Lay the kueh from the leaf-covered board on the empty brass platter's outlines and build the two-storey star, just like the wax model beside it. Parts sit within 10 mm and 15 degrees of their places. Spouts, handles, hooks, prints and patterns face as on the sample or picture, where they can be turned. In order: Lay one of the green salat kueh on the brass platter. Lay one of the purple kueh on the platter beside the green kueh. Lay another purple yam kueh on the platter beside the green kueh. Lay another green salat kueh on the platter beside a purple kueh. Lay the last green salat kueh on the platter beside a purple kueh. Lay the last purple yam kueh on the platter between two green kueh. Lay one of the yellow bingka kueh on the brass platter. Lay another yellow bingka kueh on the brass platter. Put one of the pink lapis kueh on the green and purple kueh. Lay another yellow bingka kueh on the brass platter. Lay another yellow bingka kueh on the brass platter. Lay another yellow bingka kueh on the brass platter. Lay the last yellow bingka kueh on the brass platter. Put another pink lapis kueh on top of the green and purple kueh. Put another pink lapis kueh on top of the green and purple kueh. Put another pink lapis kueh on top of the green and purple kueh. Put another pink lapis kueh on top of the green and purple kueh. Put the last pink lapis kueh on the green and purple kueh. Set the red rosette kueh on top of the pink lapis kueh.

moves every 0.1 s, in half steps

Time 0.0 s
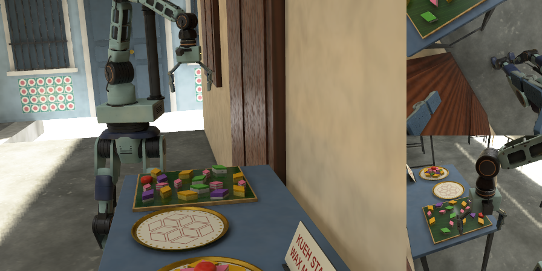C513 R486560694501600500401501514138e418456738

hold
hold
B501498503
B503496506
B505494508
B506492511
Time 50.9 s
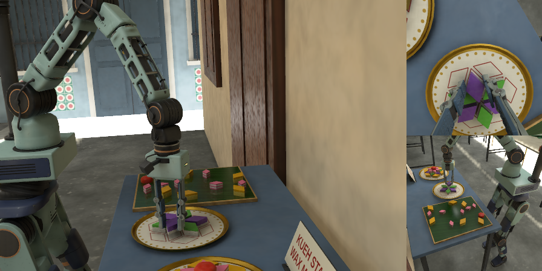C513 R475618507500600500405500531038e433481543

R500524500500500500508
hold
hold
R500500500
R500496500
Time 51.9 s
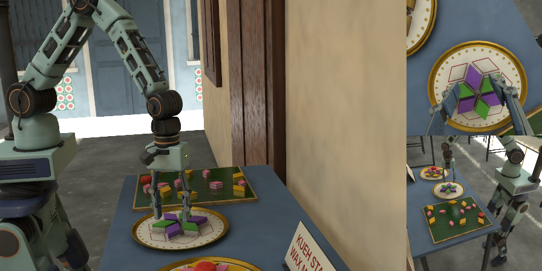C513 R476611511500600500405500530071e429476547

R511484583500496500500
R512494601500494500500
R514498606500494500500
R512500610500494500500
R513500612500494500500
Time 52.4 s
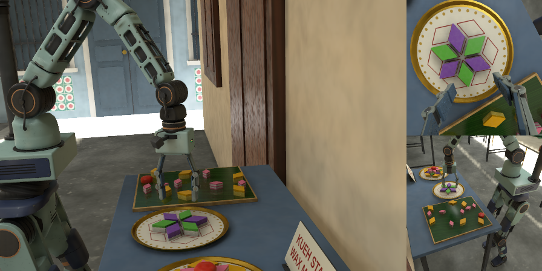C513 R479609538500600500403501525082e428472562

R512500614502494501500
R512500610502494501500
R513502599500494500500
R510502587500494500500
R507504563
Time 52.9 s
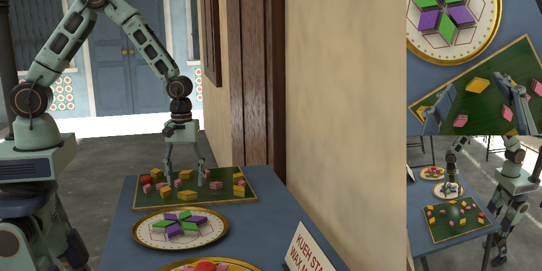C513 R482609566500600499402500520082e427472576

R505504540502496501500
R502504519
hold
hold
hold
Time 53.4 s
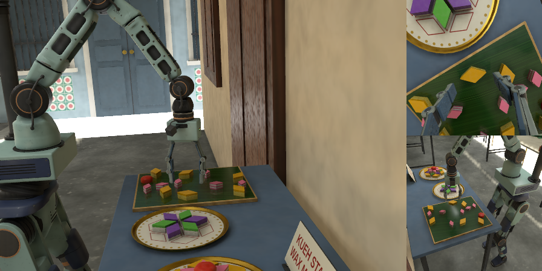C513 R483610571500600500402500518082e428473578

hold
R500522500
R502546501
R502550501
R500540500
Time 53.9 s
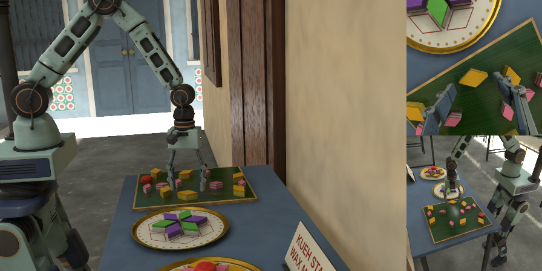C513 R483617571499600500402499518082e432477579

R500522500
hold
hold
R500500500501500498479
hold
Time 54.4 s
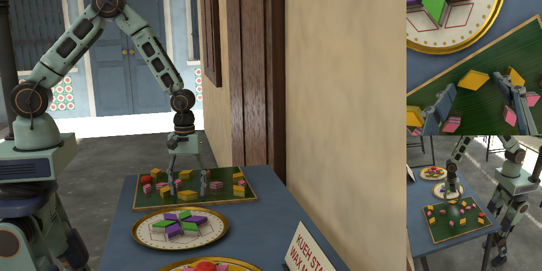C513 R483620571500600500402500518081e434478578

R498500499500500500500
hold
hold
hold
hold
hold
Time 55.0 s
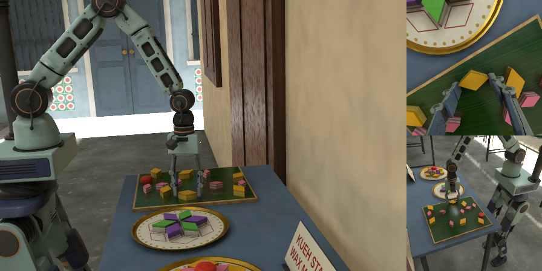C513 R483620571500600500402500518061e434478578

R500476500
R500456496e473474492
R496458480500492500500
R490472460500484500500
R483486432500476500500
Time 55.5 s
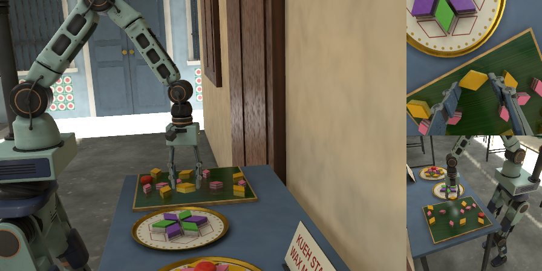C513 R482612567500600500401500512061e429473575

R477496409500470500500
R475502399501466503500
R478506403501468503500
R483512428500474500500
R488516455498480499500
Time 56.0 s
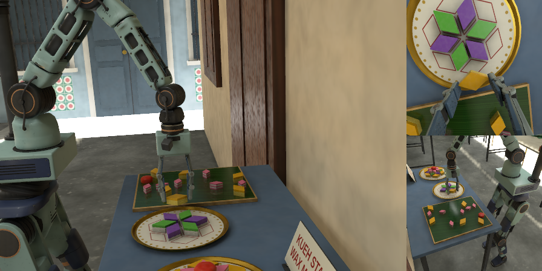C513 R476613543500600501401500484061e427472559

R492512479497488501500
R499504493
R501498498500500500500
hold
hold
